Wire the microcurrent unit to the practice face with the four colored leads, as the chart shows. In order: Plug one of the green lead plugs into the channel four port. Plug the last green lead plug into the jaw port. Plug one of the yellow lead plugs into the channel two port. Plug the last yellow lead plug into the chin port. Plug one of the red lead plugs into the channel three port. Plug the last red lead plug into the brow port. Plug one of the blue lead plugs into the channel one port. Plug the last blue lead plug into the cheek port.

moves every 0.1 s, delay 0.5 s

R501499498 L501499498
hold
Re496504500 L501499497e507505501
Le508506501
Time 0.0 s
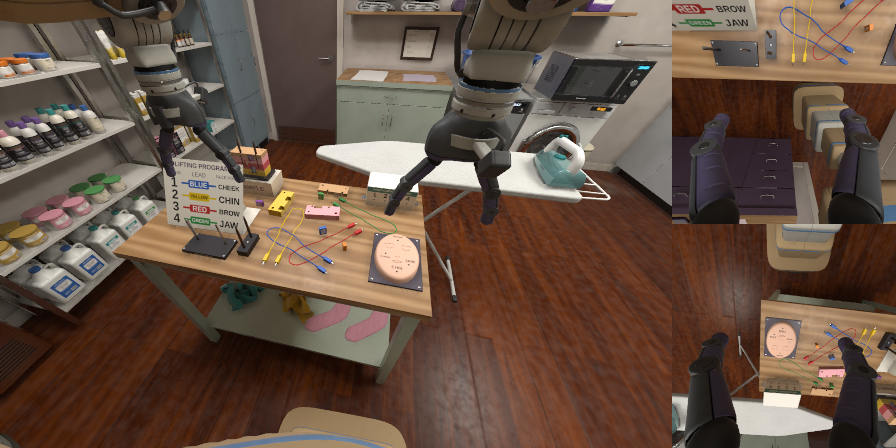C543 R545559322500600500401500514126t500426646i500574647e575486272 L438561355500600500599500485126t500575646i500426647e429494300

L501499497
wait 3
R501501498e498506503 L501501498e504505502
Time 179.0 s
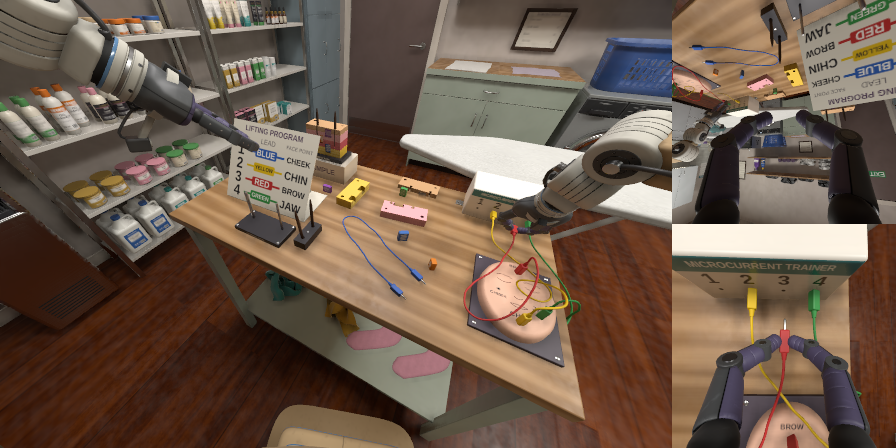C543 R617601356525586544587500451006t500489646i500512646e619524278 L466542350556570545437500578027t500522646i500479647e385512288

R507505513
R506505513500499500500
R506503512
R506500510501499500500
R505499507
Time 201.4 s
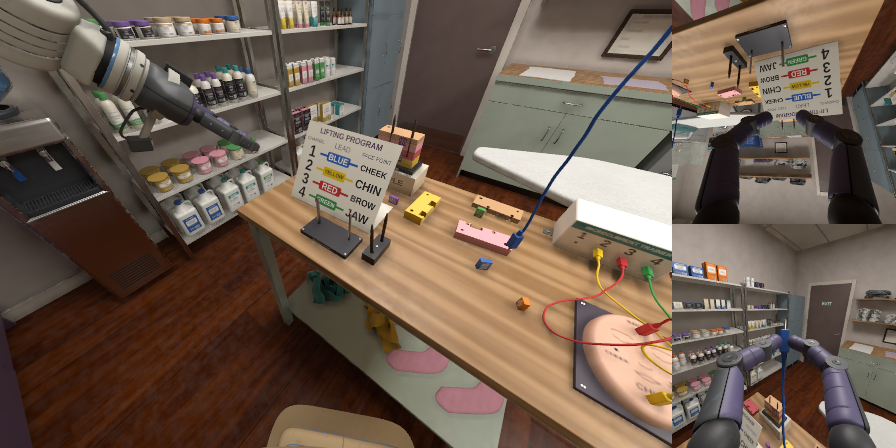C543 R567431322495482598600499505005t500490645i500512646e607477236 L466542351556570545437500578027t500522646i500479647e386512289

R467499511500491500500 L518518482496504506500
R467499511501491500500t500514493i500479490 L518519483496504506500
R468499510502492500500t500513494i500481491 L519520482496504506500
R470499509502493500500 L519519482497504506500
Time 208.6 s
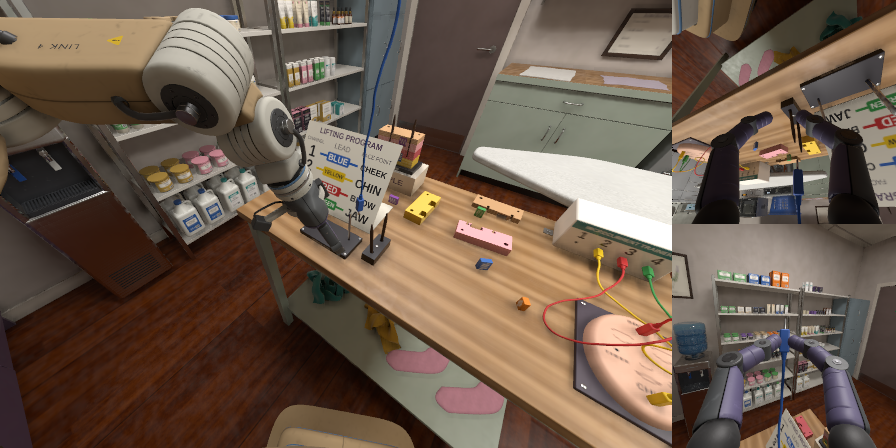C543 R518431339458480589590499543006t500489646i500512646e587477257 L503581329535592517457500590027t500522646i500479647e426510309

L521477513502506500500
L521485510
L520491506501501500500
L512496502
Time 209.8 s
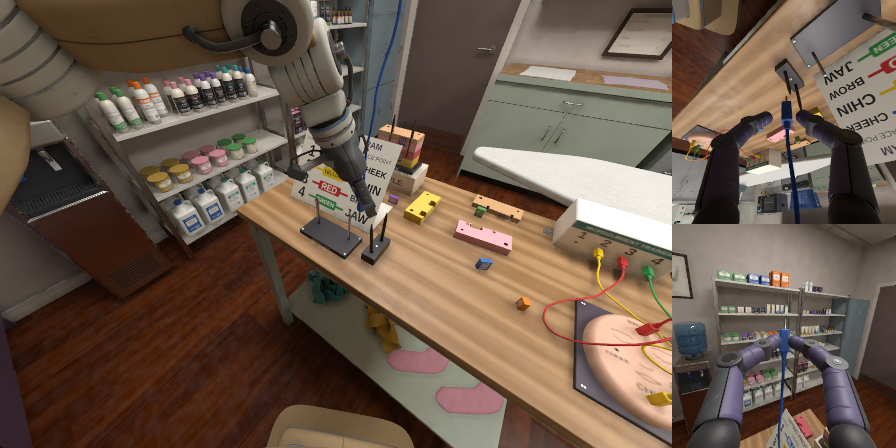C543 R518431339458480589590499543006t500489646i500512646e587477257 L518566338536592515470496595027t500522646i500479647e442503306

L498499499500501500500
L497499498t500494500i500505500
hold
Lt500494500
Lt500494500i500505500
Lt500494500i500505500
Lt500494500i500505500
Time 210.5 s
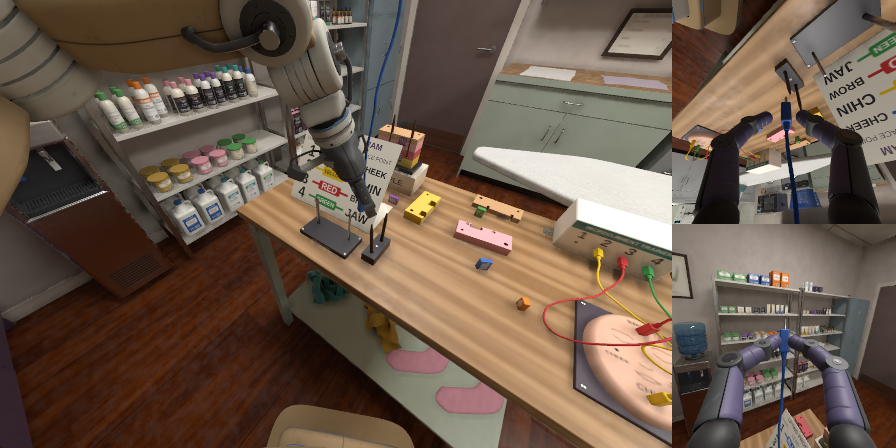C543 R518431339458480589590499543006t500489646i500512646e587477257 L518566338536592515471496596027t500522646i500479647e442503306

Lt500494500i500505500
Lt500490495i500515493
Lt500480488i500531482
Lt500473482i500541471
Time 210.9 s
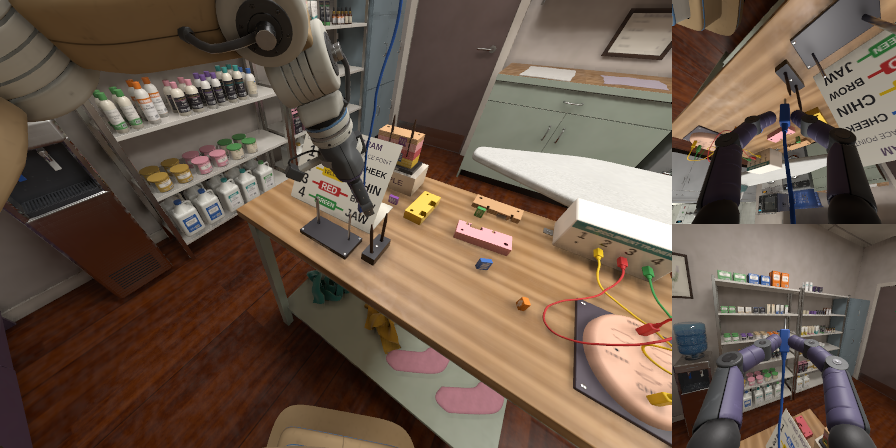C543 R518431339458480589590499543006t500489646i500512646e587477257 L517566338536592515471496596015t500515646i500484647e441503306

Li500539473
Lt500473484i500539474
hold
Lt500474484
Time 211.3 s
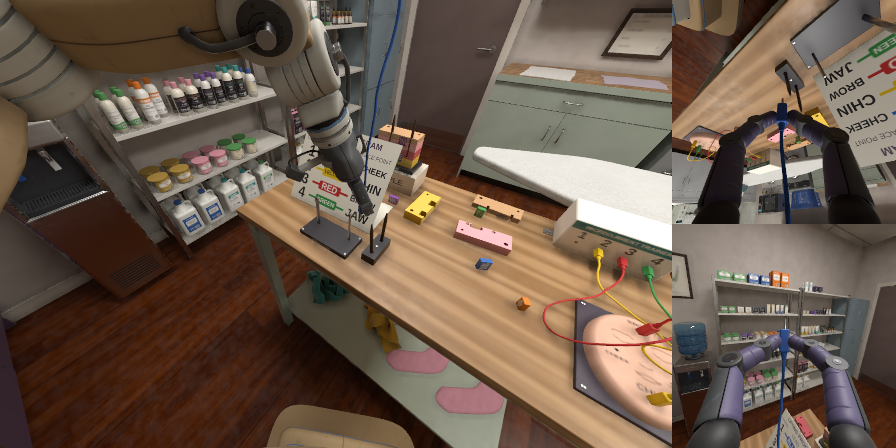C543 R518431339458480589590499543006t500489646i500512646e587477257 L517566338536592515471496596008t500510647i500486647e442503306

hold
R500500499 L499498499
R504505499497500500500 L498494499502499499500
R509513501493501499500 L497489499503498497500
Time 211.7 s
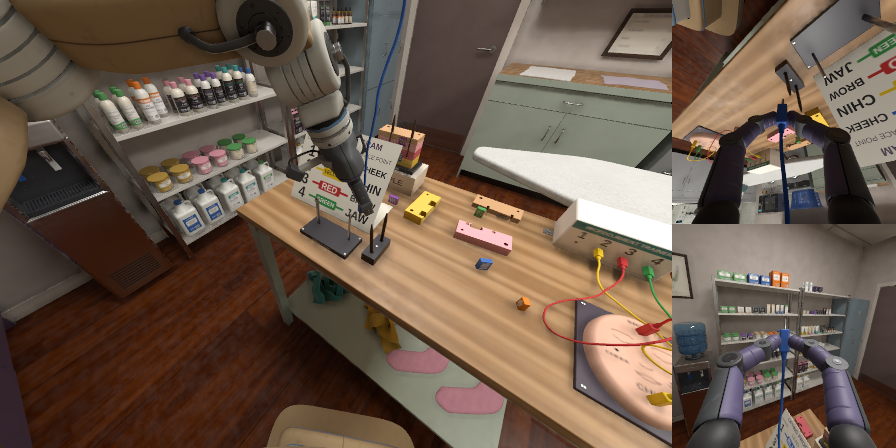C543 R518431339458480589590499543006t500489646i500512646e587477257 L517566338536592515471496596005t500509645i500488646e442503306

R515523502488502497500 L495482499504496494500
R520532503484503495500 L493476499505494492500
R522538504483503495500t500516492i500477489 L492473500506493491500
R524542505483504496500t500519490i500474486 L491470501507493490500e475493494
R524544505484504496500t500521488i500470483 L489470502506493490500e473494493
R524545505485504496500t500524486i500466479 L485468502506493489500
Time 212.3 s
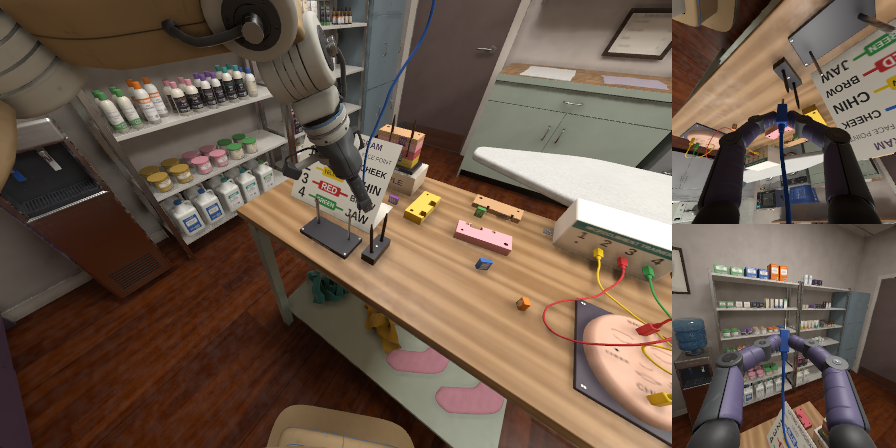C543 R522437340459489591591501541006t500489646i500512646e589477257 L516562338540590520468494595005t500509645i500488646e437502305

R523546505485504495500t500526484i500463476 L481468503505493489500
R521545504486504496500t500527484i500461475 L478470505504494490500
R521546504487505496500t500526484i500461474e510506504 L474471506504495490500
R521546505487505496500e509504502 L473473507504495491500
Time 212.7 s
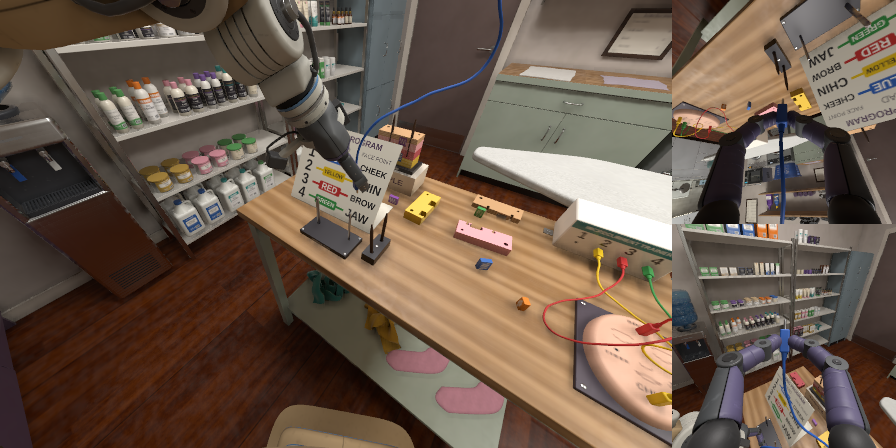C543 R532455343464513592593505536006t500490645i500512646e594479257 L513551339549581532457490590005t500509645i500488646e426499303

R522545504487505496500e507503500 L471475508503495492500
R522546504487505496500e506504501 L470476508502495493500
R522546505488506495500e505505504 L470477508501496493500
R522546505488506495500e503504505 L470477508501496493500
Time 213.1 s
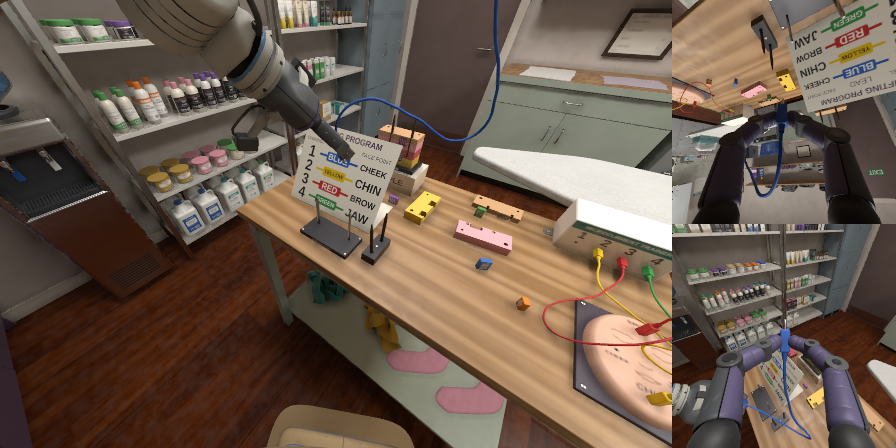C543 R542476345471533590596506529005t500490645i500512646e599482258 L504538342558570542448492585005t500509645i500488646e412500299

R522546505488506496500t500524486i500464477e502505506 L471478507502496493500
R521544504488506496500t500520490i500469483e500504506 L474480506502497494500
R517536503491505496500t500519490i500471484e498502505 L480484505501498496500
R513525502493503497500i500469483e498502504 L487489503500498497500
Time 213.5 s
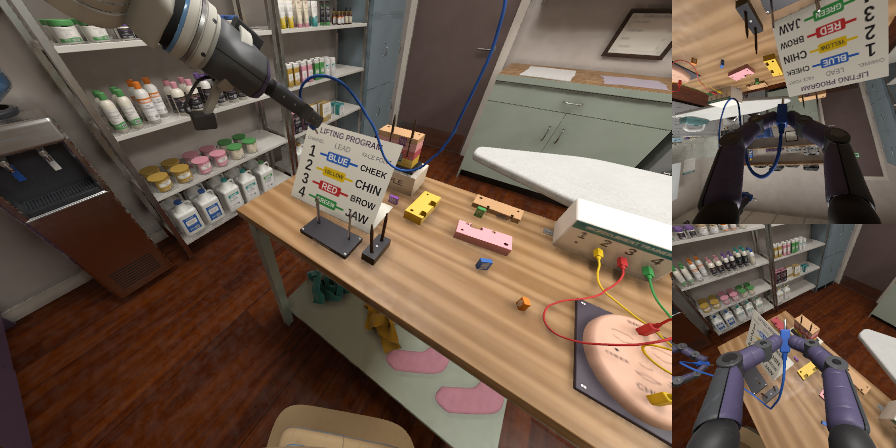C543 R550494347478548585597505522005t500490645i500512646e602483258 L493529345561563548442494581005t500509645i500488646e403501296

R507513500t500515493i500477489 L494494501
Rt500512495i500481492 Lt500474485i500540473
R501499498500501500500i500481491 L500498499501500500500
hold
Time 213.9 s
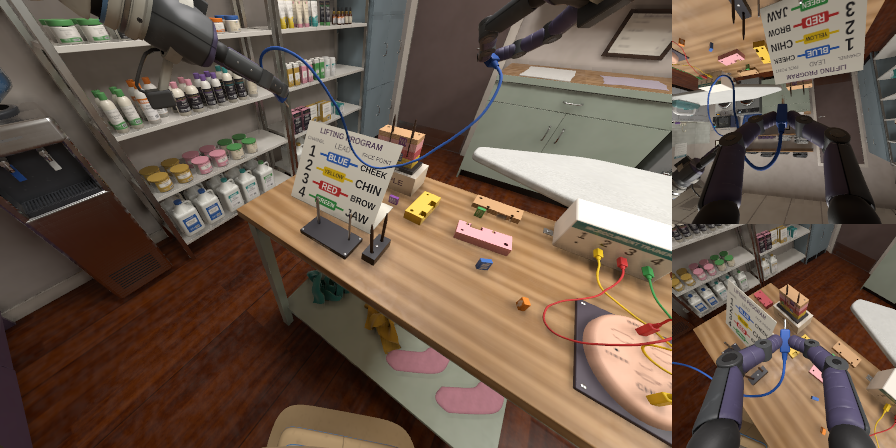C543 R560515350490563577599501512006t500490645i500512646e604485260 L481520349565555552438499578005t500509645i500488646e392505290

hold
L501499498
hold
B500499498
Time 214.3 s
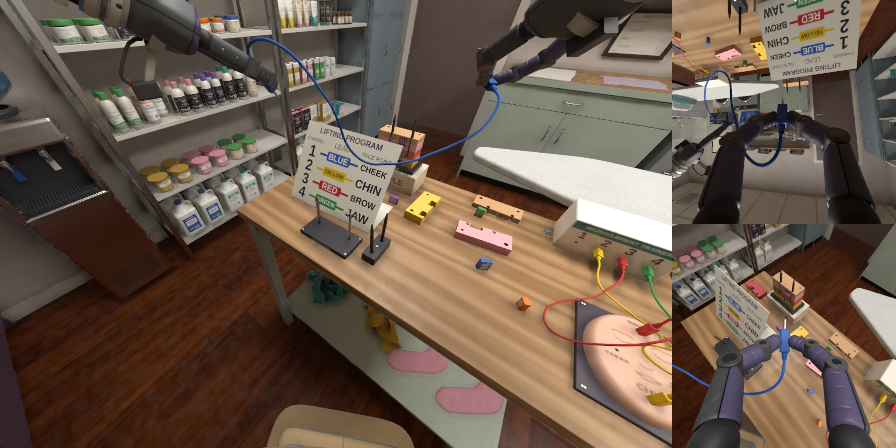C543 R561519350491566575599501511006t500489645i500512646e604485261 L479519350565555553437500578005t500509645i500488646e391505290

B500495491
B500489479
B500482466
B500475453
B500469443
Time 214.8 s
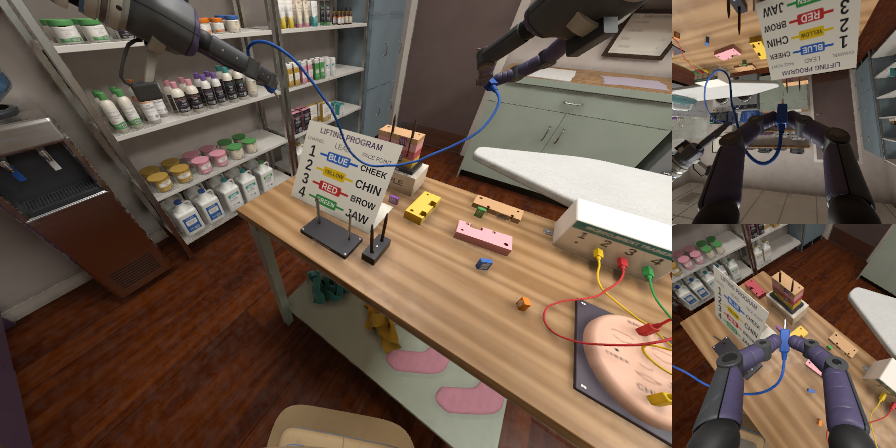C543 R562519350492566575599500510006t500489646i500512646e604485261 L479519350565554553437499577005t500509645i500488646e391505290

B499464434
B498461427
B498459423
B499458422
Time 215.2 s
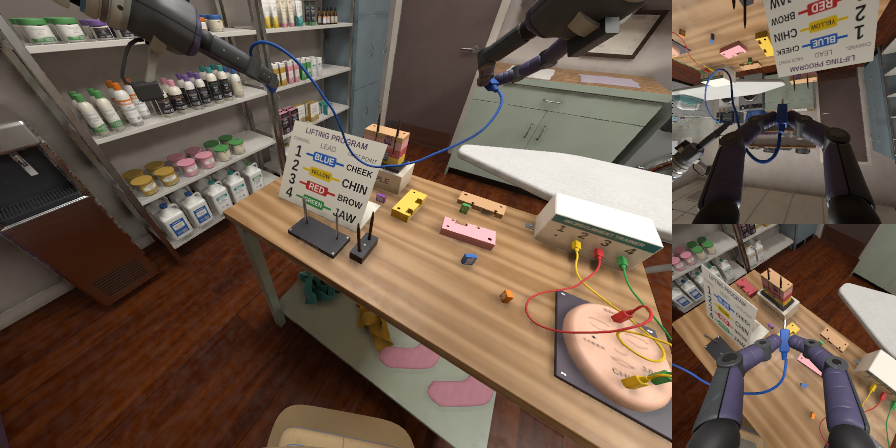C543 R562519350492566575599500510006t500489646i500512646e607485258 L480519350565554553437500578005t500509645i500488646e395505292

B499458421
B498459424
B498461428
B499465435
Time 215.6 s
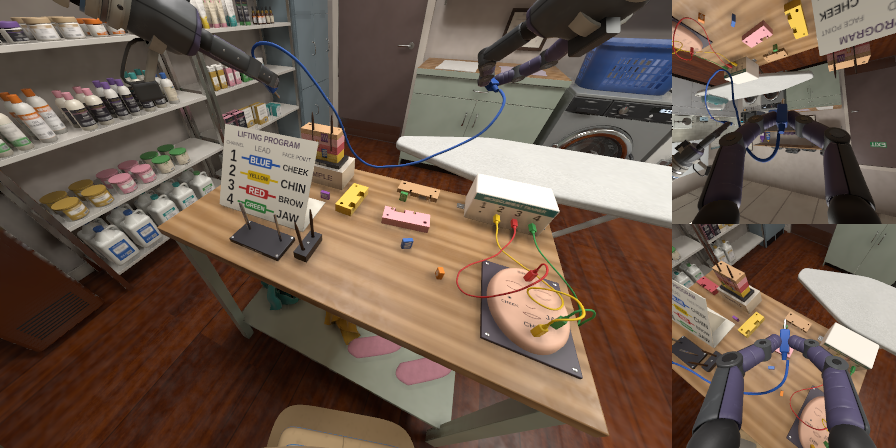C543 R562519350492566575599501510006t500489646i500512646e604485260 L479519350565554553437499578005t500509645i500488646e392505289

B500470444
B500477456
B500483468
B500489481
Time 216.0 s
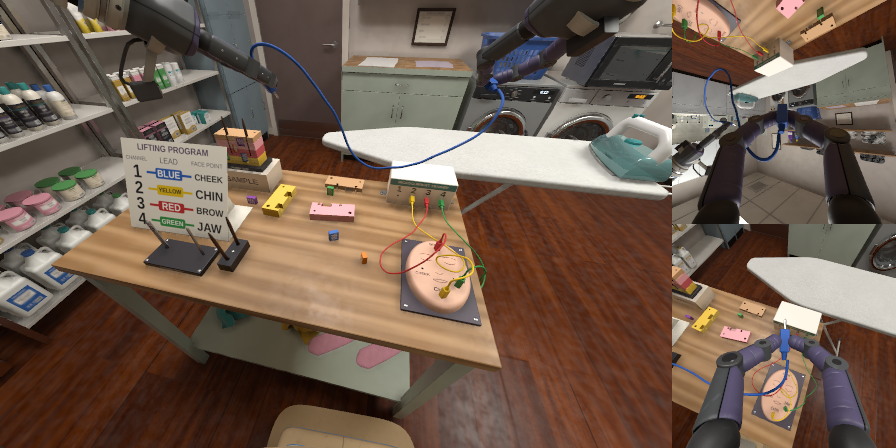C543 R561519350492566575599501510006t500489646i500512646e603485260 L479519350565554553437499578005t500509645i500488646e391505289

hold
hold
hold
hold
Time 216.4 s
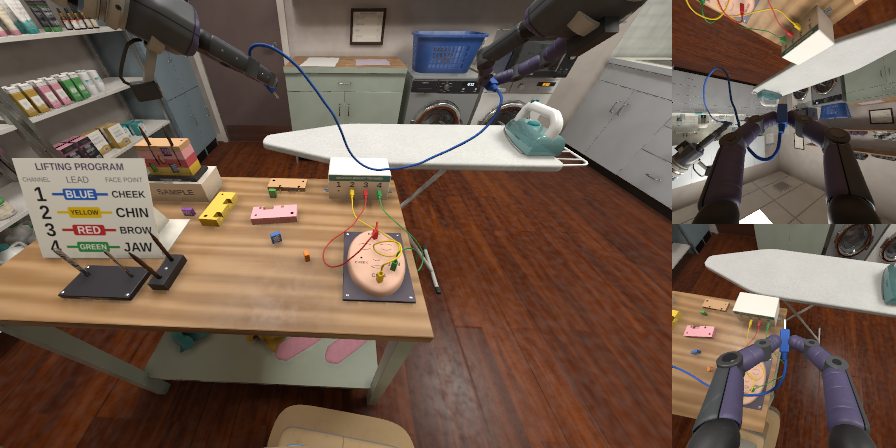C543 R561519350492566575599501510006t500489646i500512646e604485260 L479519350565554553437499577005t500509645i500488646e392505290

hold
hold
hold
hold
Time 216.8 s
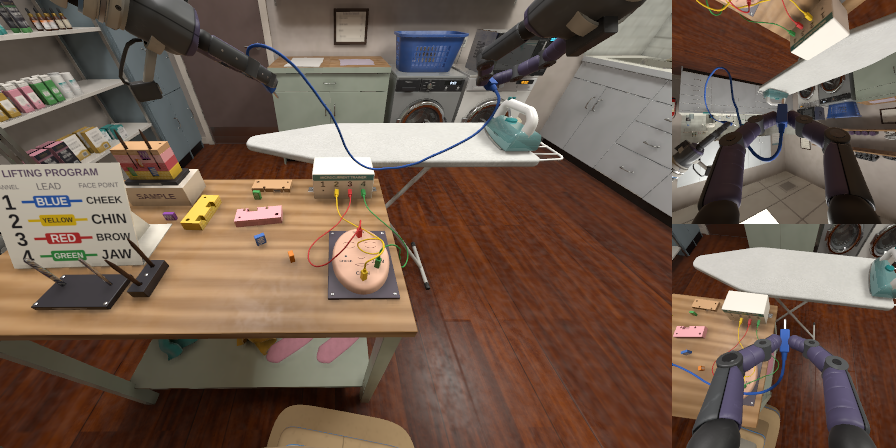C543 R561519350492566575599501510006t500489646i500512646e603485261 L479519350565554553437499577005t500509645i500488646e391505290

hold
R501503498 L504503498500503504500
R501507497 L509508498500507508500
R502513496 L514513498499511513500
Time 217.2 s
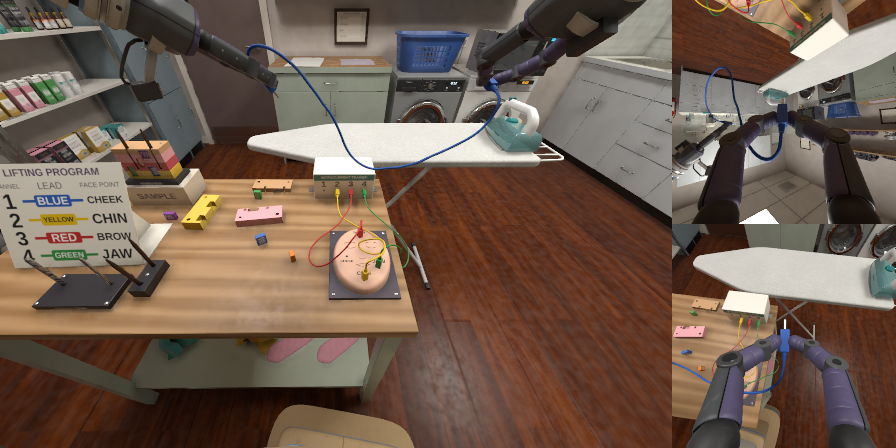C543 R561519350492566575599501510006t500489646i500512646e604485261 L479519350565554553437499578005t500509645i500488646e391505290

R502518496 L517517497499514516500
R503523495 L520519497499517517500
R503526494 L520520497498518516500
R502527494 L519520497498519515500
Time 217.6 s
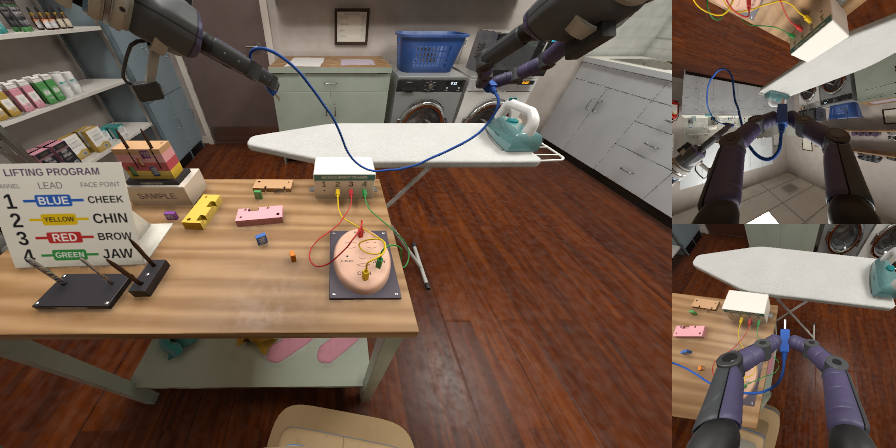C543 R562520350492566575599500510006t500489646i500512646e605486261 L481521350564558550441496580005t500509645i500488646e393504291

R502528494 L520520497498520514500
R502529494 L520521497497520513500
R502529494 L519522497497521512500
R502529494 L519525497496522511500
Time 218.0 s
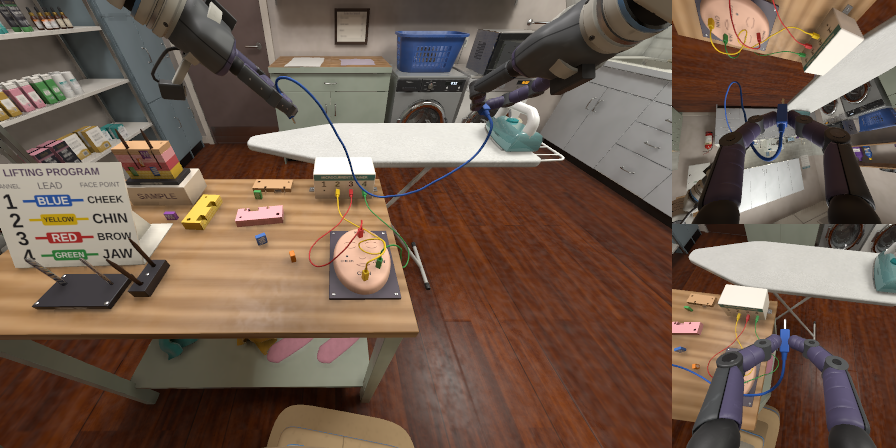C543 R562528349492566575599500510006t500489646i500512646e608488262 L487528349560571537460487591005t500509645i500488646e402500294

R502528494 L520529496496522510500
R502528494 L519538495496521508500
R501528494e504510506 L517545494496519506500
R500528494 L514550493496516504500
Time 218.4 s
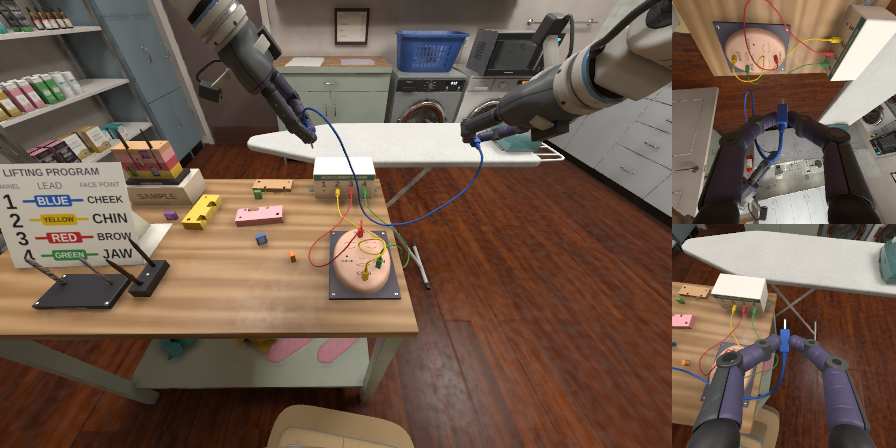C543 R563541347492566575599500510006t500489646i500512646e612493264 L495538347552584517490486599005t500509645i500488646e418496299

R500528494 L512552493497513503500
R501526495 L510553493497512502500
R501523495 L510552492497511501500
R500519496 L510550492497510501500
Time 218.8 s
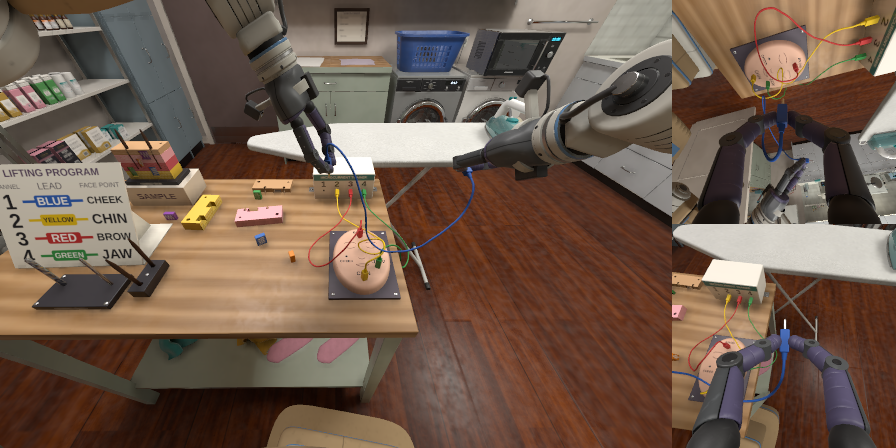C543 R564553345492566575599501510006t500489646i500512646e614498266 L502553346542590496523493597005t500509645i500488646e437497302

R500514496 L509545493497509501500
R500510497 L506533495498507501500
R500507497 L504522496499505500500
R499503498 L501510497
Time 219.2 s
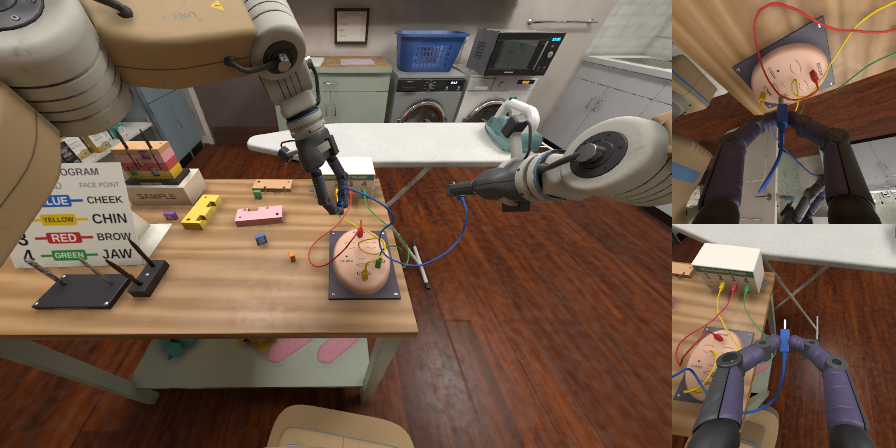C543 R564565343492566575599501510006t500489646i500512646e616503269 L508575343536592483542500591005t500509645i500488646e446507307

Lt500473484i500539474
hold
hold
hold
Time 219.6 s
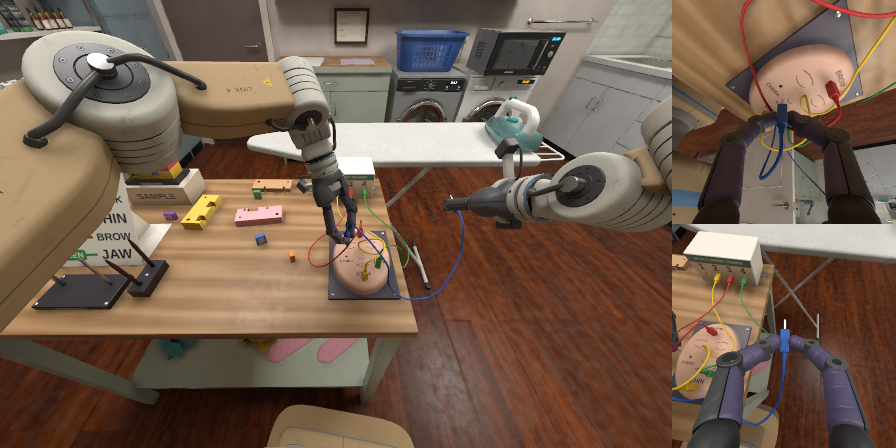C543 R565572342492566575599501510006t500489646i500512646e617506271 L511592341532591475553505585005t500509645i500488646e454518310

hold
hold
R498498499
hold
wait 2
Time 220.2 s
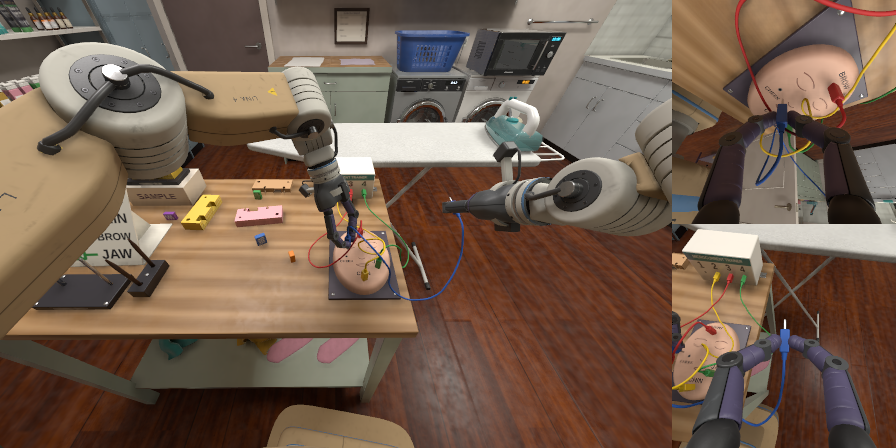C543 R565572342492566575599501510006t500489646i500512646e617507271 L512594340532591474554505584005t500509645i500488646e455520310

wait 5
L498499497
hold
hold
L499499498
hold
hold
hold
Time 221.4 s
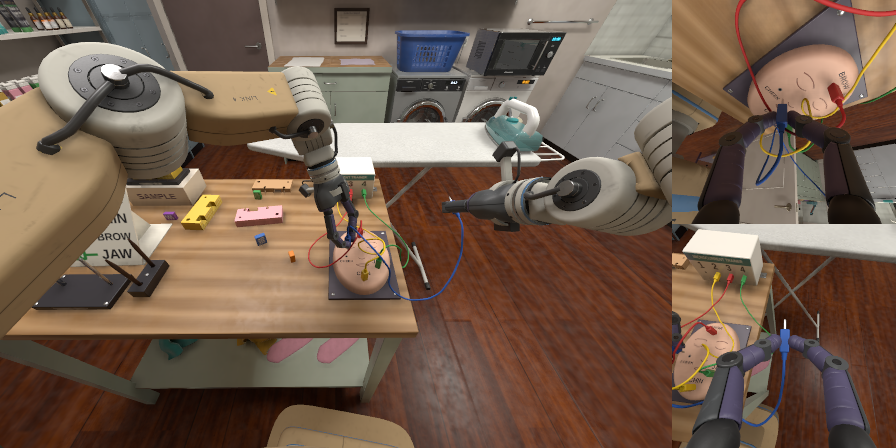C543 R565572342492566575599501510006t500489646i500512646e617507271 L512594340532591474554505584005t500509645i500488646e454520310

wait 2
L498505497
L497510495
L497510495
L498508497
L499505498
L499504498
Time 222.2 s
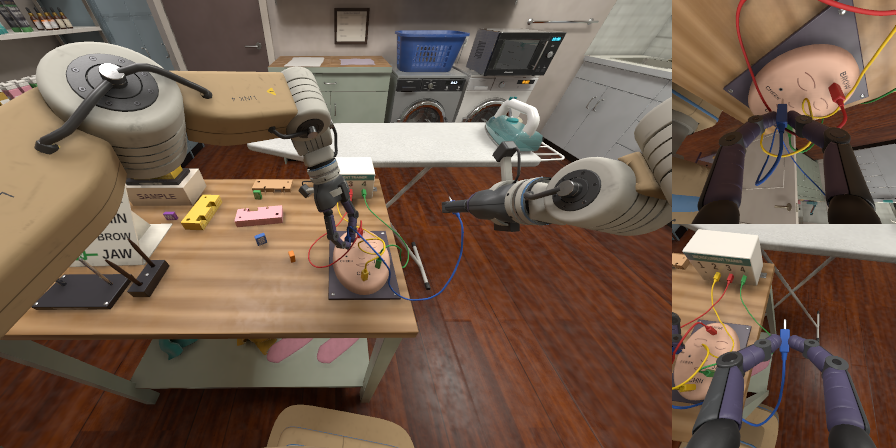C543 R565572342492566575599501510006t500489646i500512646e617507271 L512594340532591474554505584005t500509645i500488646e454520310

L499503498
L499503499
hold
L498501498
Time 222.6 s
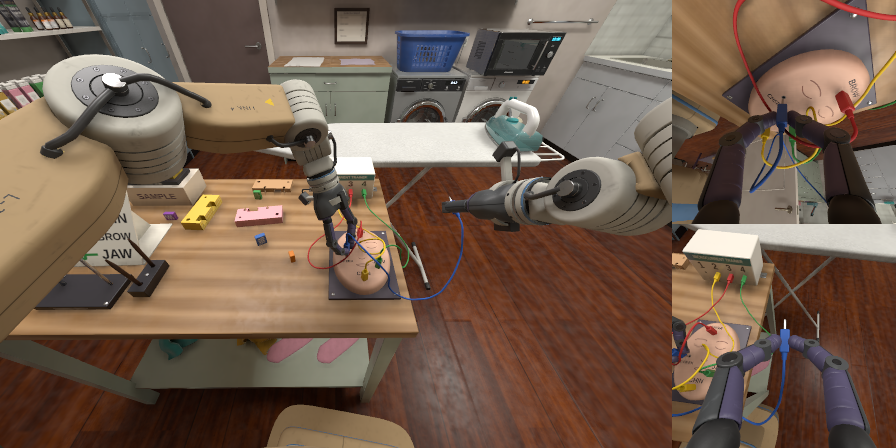C543 R565572342492566575599501510006t500489646i500512646e617507271 L511599339532591474554505584005t500509645i500488646e453522312

hold
hold
L499502498
L499503498
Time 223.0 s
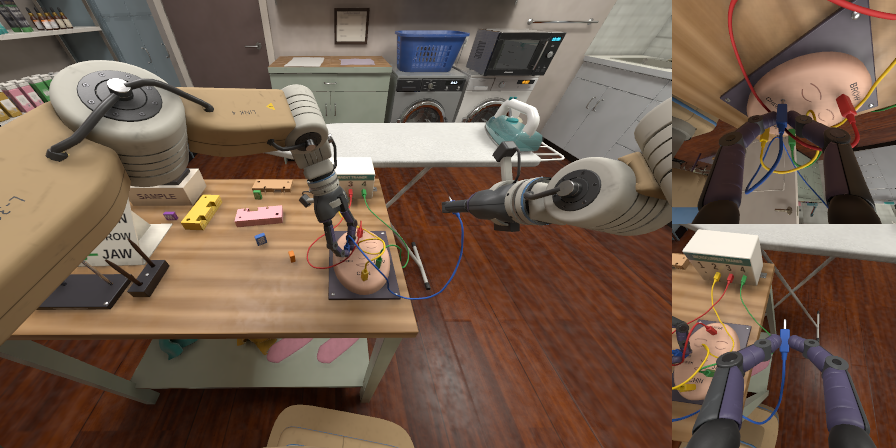C543 R565572342492566575599501510006t500489646i500512646e617507271 L512600339532591474554505584005t500509645i500488646e453523312

L498503498
hold
hold
hold
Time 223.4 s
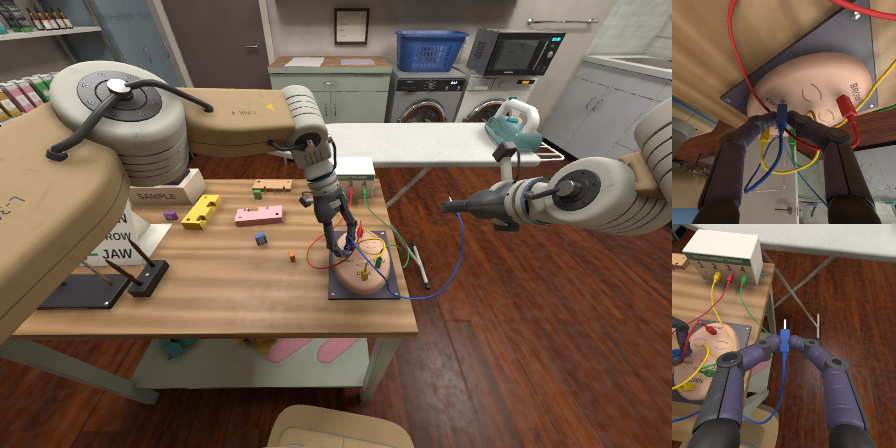C543 R565572342492566575599501510006t500489646i500512646e617507271 L511600339532591474554504584005t500509645i500488646e452523312

L499502498
L499503499
L499504499
L498505498
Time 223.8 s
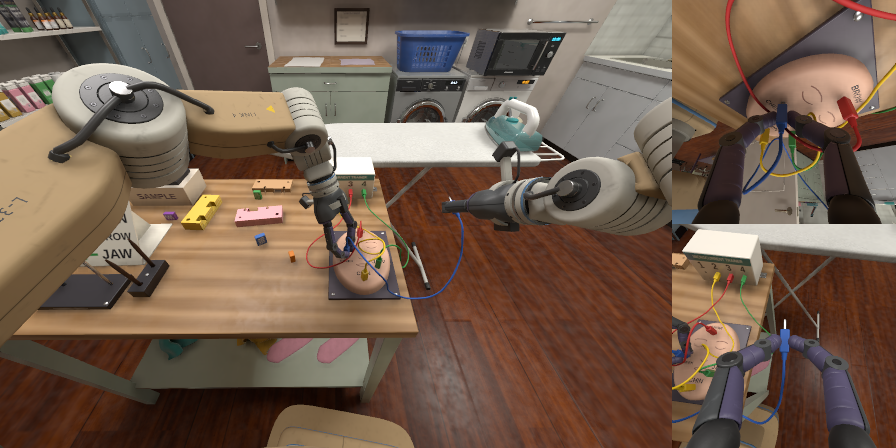C543 R565572342492566575599501510006t500489646i500512646e617507271 L511601339532591474554504584005t500509645i500488646e452523312

L498506498500500500500
L498507499
L498508499
L498509498
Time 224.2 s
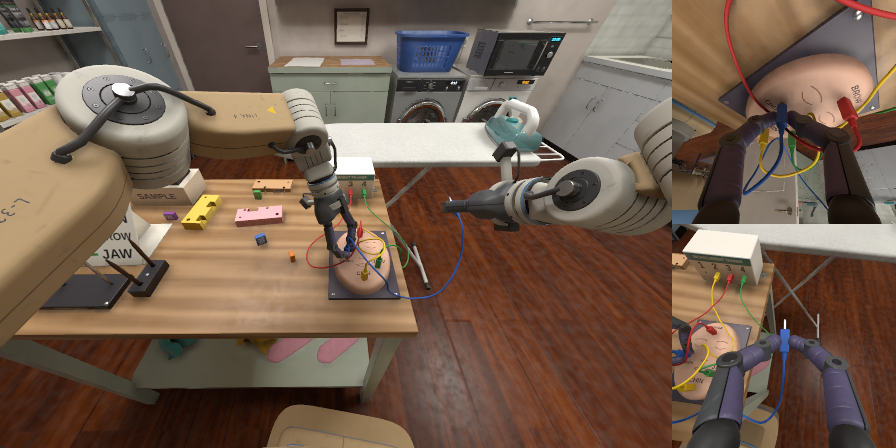C543 R565572342492566575599501510006t500489646i500512646e617507271 L512601340532591474554504584005t500509645i500487646e453524312

hold
hold
L498503498
L498501498
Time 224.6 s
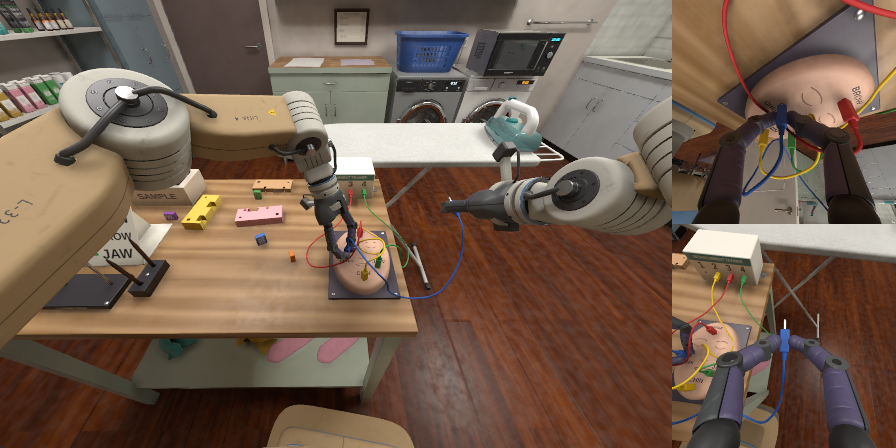C543 R565572342492566575599501510006t500489646i500512646e617507272 L512603340533591474554504584005t500509645i500487646e453524313

L499499498
L499497498
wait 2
Lt500474484
Lt500481490i500530483
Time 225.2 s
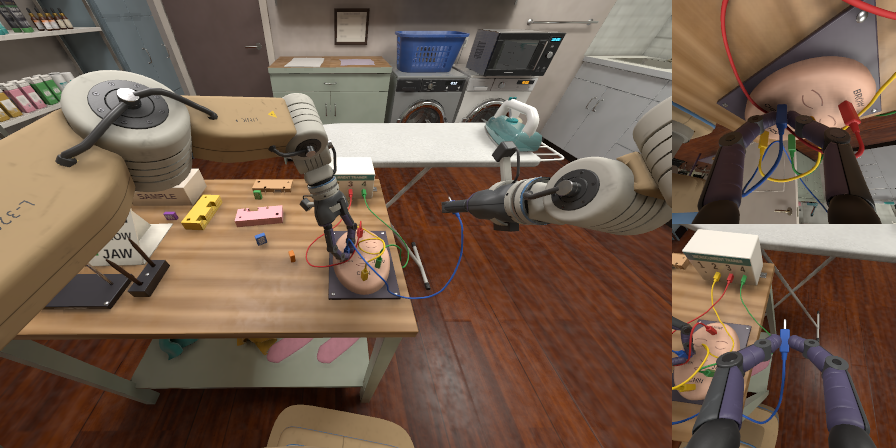C543 R565572342492566575599501510006t500489646i500512646e617507272 L512603340533591474554505584005t500509645i500487646e453525313

Lt500496497i500511495
Lt500507501i500497500
Lt500509501i500495501
L499498499t500509501i500495501
Lt500505501i500496501
Lt500501500i500498500
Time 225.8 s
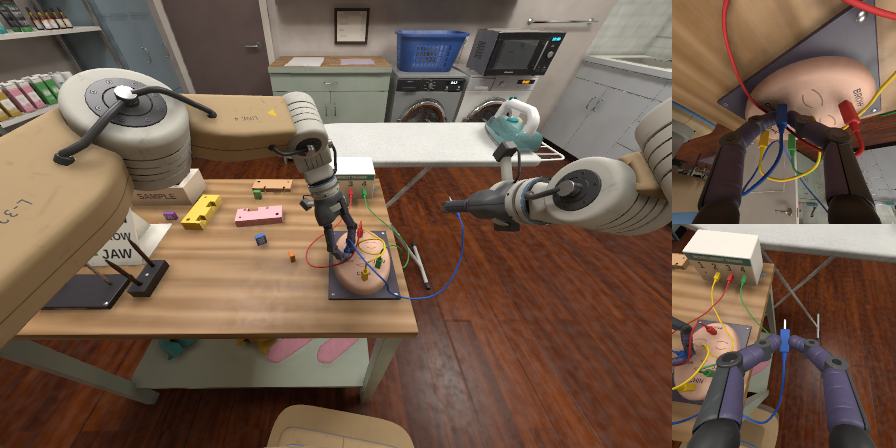C543 R565572342492566575599501510006t500489646i500512646e617507271 L512603339532591474554505584006t500510645i500487646e453524312

L498497498t500503500i500496500
L495488500
L491477503
L485463506501498500500
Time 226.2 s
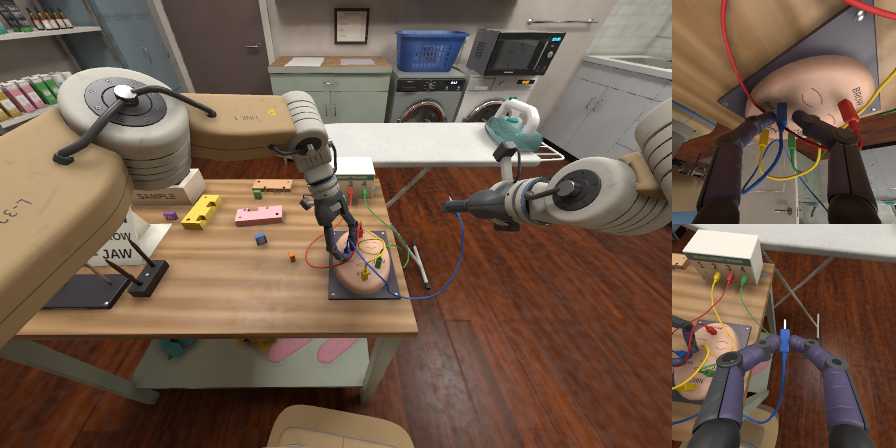C543 R565572342492566575599501510006t500489646i500512646e617507271 L512602339532591474554505584019t500519646i500483647e453524312

L480454506501494500500
L474454505503486499500
L470459503505479499500
L468464502505474498500
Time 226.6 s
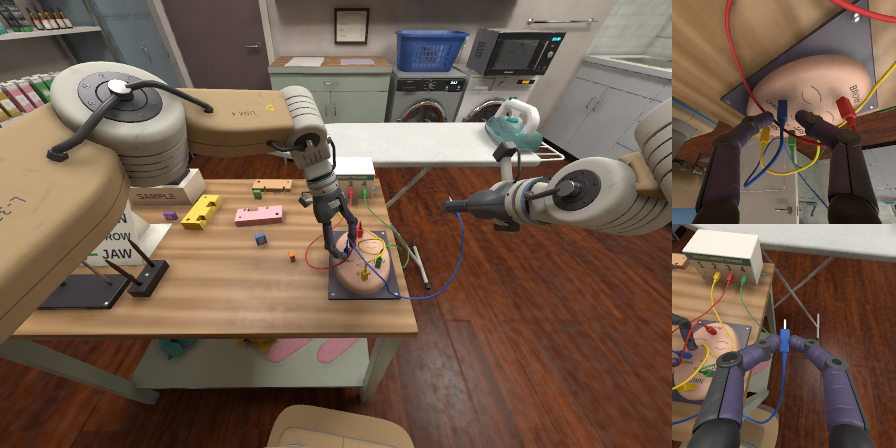C543 R565572342492566575599501510006t500489646i500512646e617507271 L511599340532591474554505584026t500522646i500480647e452523312

L469467501505474496500
L470468502504474495500e449494488
L471468502503474494500e455494485
L471468502503474492500
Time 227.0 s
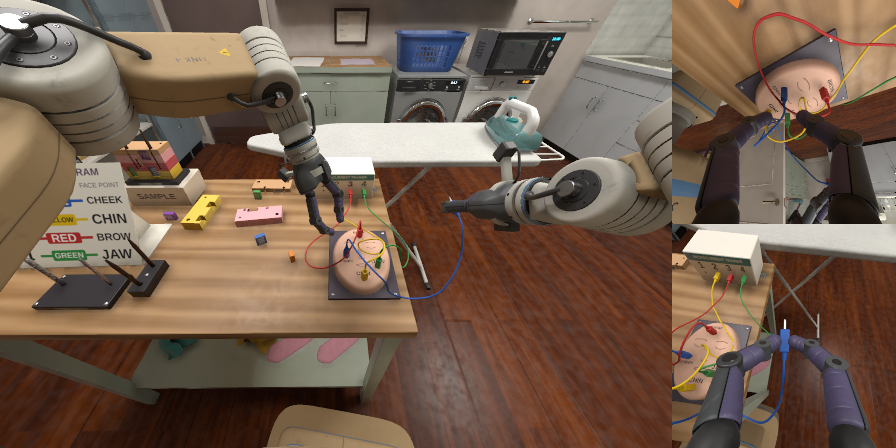C543 R565572342492566575599501510006t500489646i500512646e617507271 L502582343536592483541501591027t500522646i500479647e443513310

L471468501503475491500
L471468502502475489500
L472469502502476488500
L472469502502477486500
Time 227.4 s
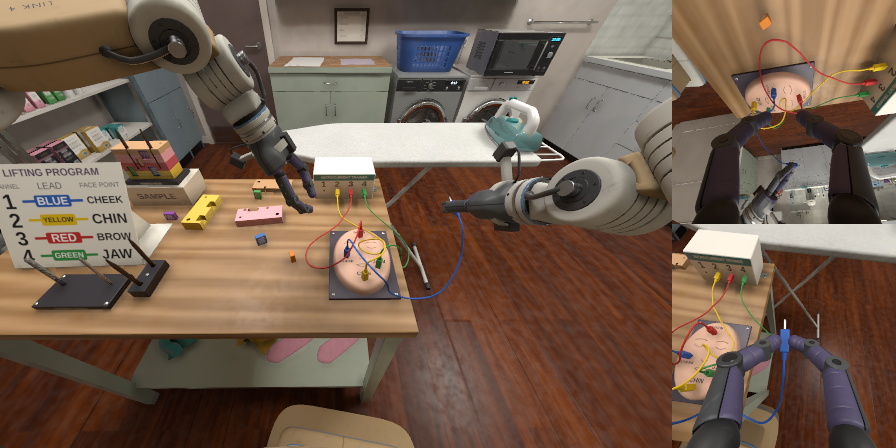C543 R565572342492566575599501510006t500489646i500512646e617507271 L490568345544590505504492600027t500522646i500479647e419508307

L473470501501479486500
L477474501501482487500
L484482501500488491500
L493490501500494495500
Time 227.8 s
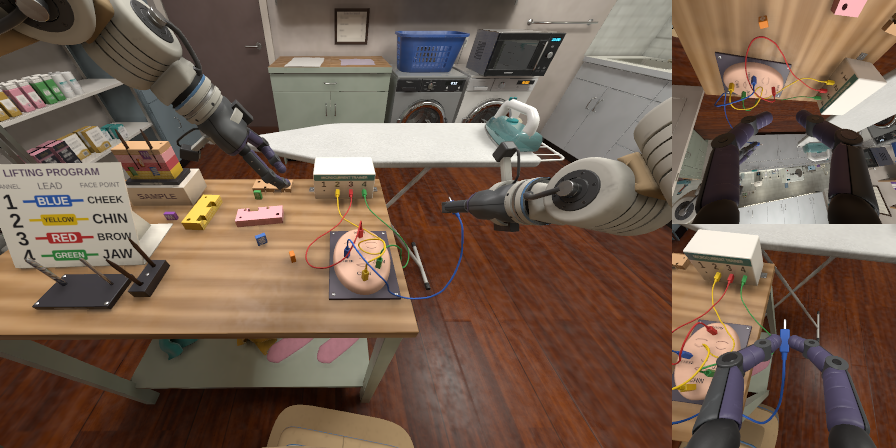C543 R565572342492566575599501510006t500489646i500512646e617507271 L478555347551582527466491593027t500522646i500479647e400508299

hold
hold
L501499498
L500499498
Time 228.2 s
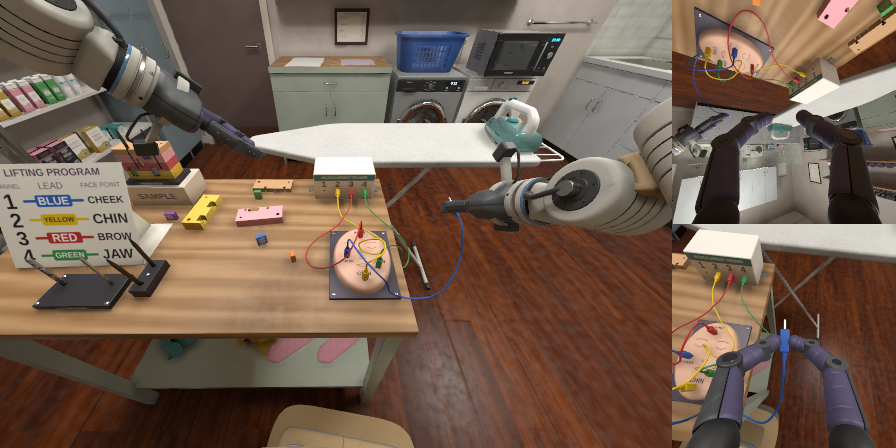C543 R565572342492566575599500510006t500489646i500512646e618507272 L468544349555571544439498580027t500522646i500479647e387512290

B500507506
B500520517
B499535529
B499546539
R496498499500500499500 B498556547
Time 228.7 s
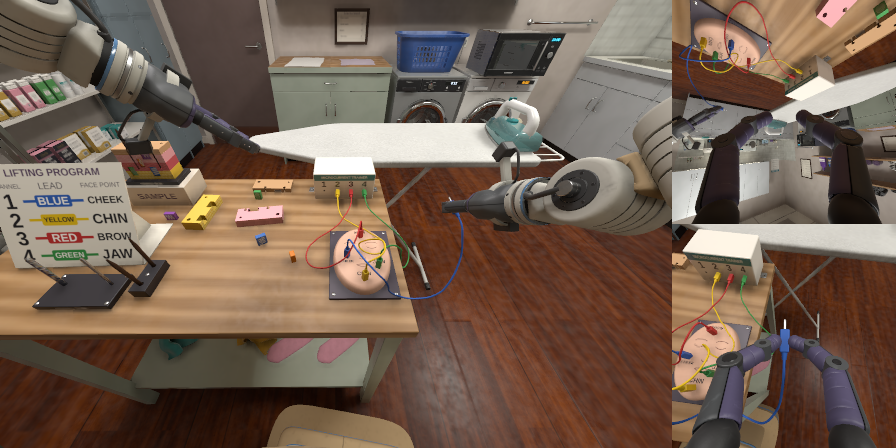C543 R565572342492566575599500510006t500489646i500512646e617507272 L466542349556569545437500578027t500522646i500479647e385513289

B498560551
B498561552
B498557549
B498552545
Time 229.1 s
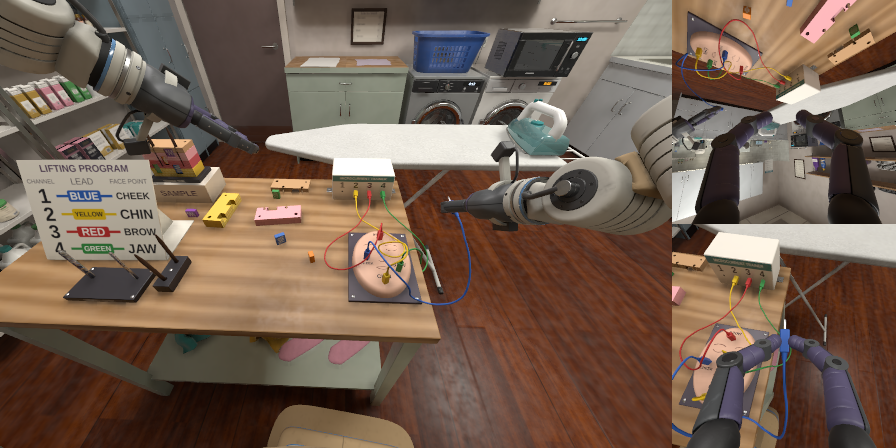C543 R564573342492566575599501510006t500489646i500512646e619507270 L465542349556570546437500578027t500522646i500479647e387513290

R501498498 B499541535
B499528523
B500513511
hold
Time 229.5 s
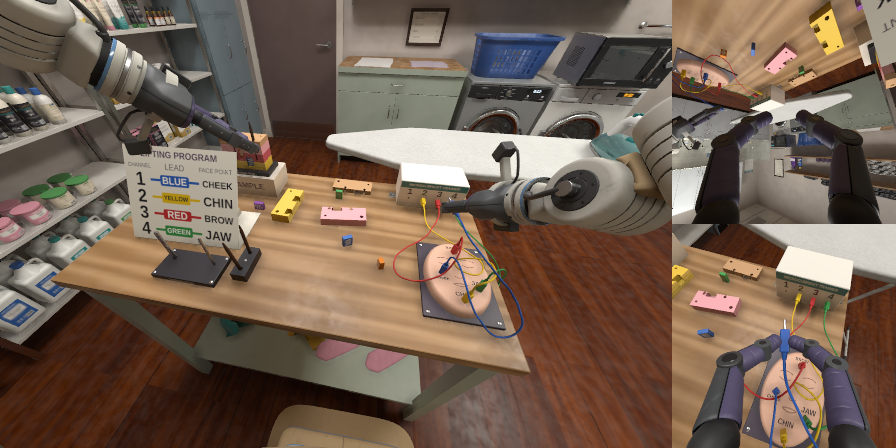C543 R565572342492566575599500510006t500489646i500512646e622507269 L466542349556569545437500578027t500522646i500479647e390513290

hold
hold
hold
hold
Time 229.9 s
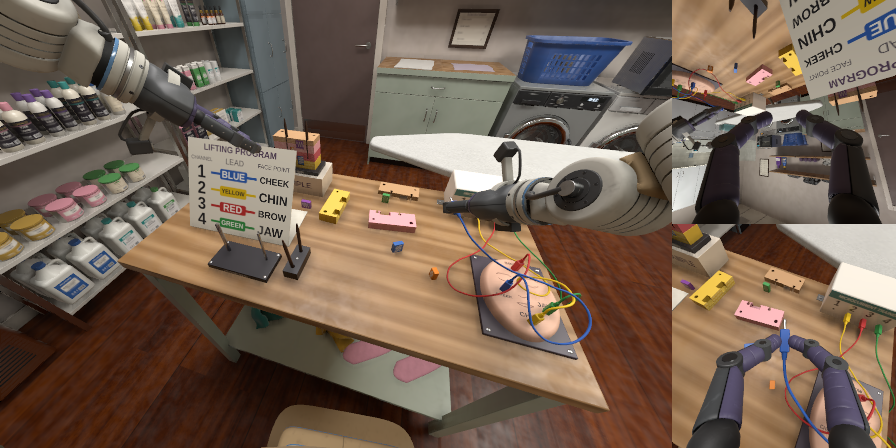C543 R566572342493566575599500510006t500489646i500512646e620507270 L467542349556569545437500578027t500522646i500479647e388512289

hold
hold
hold
R508502505498503500500
